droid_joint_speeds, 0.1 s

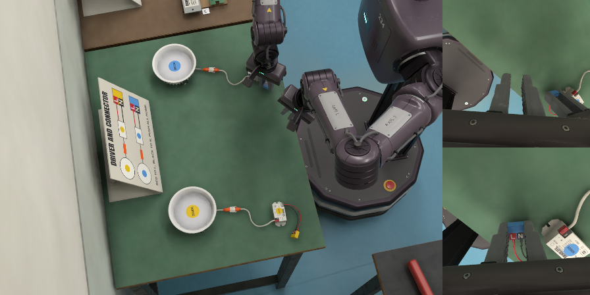R joints 105 16 -127 108 -51 7 -50, 388 -45 26, -6 5 -100, 75 -65 -8, 19. L joints 112 38 -125 136 -53 -16 47, 356 89 91, 22 -19 -96, 69 -66 29, 14. Torso joints 732. Base. Camera 646 776 1735, -5 -35 -93, -98 18 -2

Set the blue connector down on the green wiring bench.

[-0.09, -0.19, -0.05, -0.06, -0.05, -0.18, 0.06, 1.00, -0.21, 0.47, 0.30, -0.12, -0.47, 0.40, -0.32, 0.87, 0.010, 0.000, 0.000, 0.00]
